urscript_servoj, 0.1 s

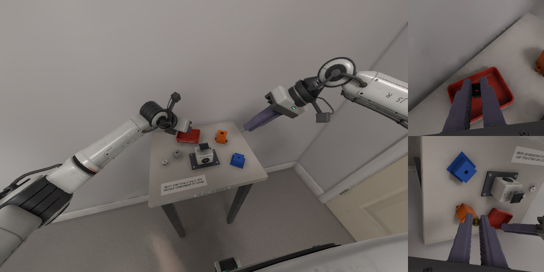R joints 73 74 -64 109 -77 68 -148, 488 -266 943, 32 48 -82, -9 87 48, 13. L joints 62 12 -63 77 -137 62 22, 647 -49 844, 54 -39 -74, -59 -81 0, 15. Torso joints 296. Base. Camera 150 -18 1269, 70 -16 -70, -22 -98 0
servoj([1.2678, 1.2981, -1.1084, 1.8986, -1.3432, 1.1933, -2.5905]) # right
rq_move(230) # right
servoj([1.0808, 0.2047, -1.0968, 1.3470, -2.3830, 1.0873, 0.3760]) # left
rq_move(225) # left
set_torso([0.296])
set_base([0.000, 0.000, 0.0000])

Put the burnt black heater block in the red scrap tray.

rq_move(239) # right
servoj([1.0694, 0.2015, -1.1026, 1.3370, -2.3911, 1.0712, 0.3745]) # left
rq_move(235) # left
set_base([0.000, 0.000, 0.0001])
